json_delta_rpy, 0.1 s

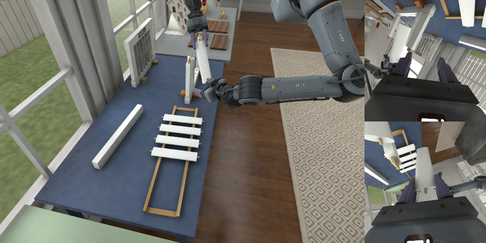R 395 128 337, -29 67 -69, -95 -14 27, 47. L 349 341 250, 57 -73 -38, 66 68 -31, 66. Base. Camera 286 1113 767, 14 -71 -68, -98 -20 0

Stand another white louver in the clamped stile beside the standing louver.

{"right": {"position": {"x": -1.9, "y": -6.0, "z": -6.3}, "rotation": {"roll": -2.5, "pitch": -1.0, "yaw": -2.9}, "grip": 0.39}, "left": {"position": {"x": 0.9, "y": 14.7, "z": -9.9}, "rotation": {"roll": 2.0, "pitch": 1.9, "yaw": 2.9}}}
